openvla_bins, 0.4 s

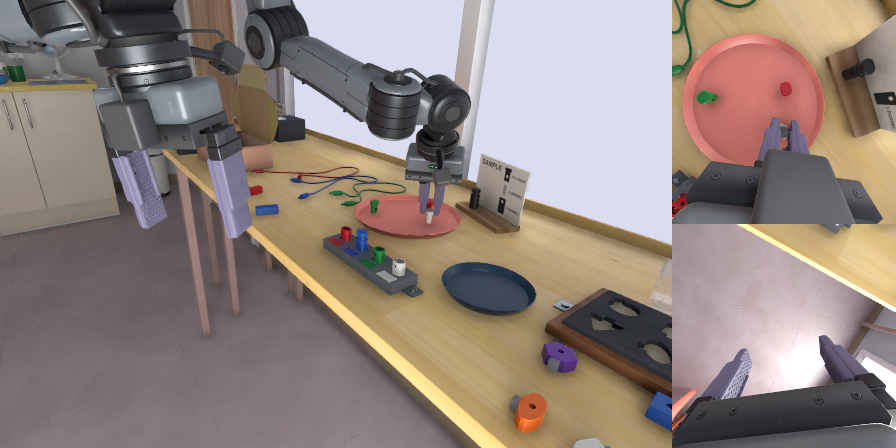R -138 -8 379, 10 89 45, 93 8 -36, 94. L 180 -35 748, 9 72 68, 96 13 -25, 14. Base. Camera 312, 1 -91 -41

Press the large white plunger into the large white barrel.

128 128 128 128 128 128 255 119 126 101 127 189 155 1 128 128 128
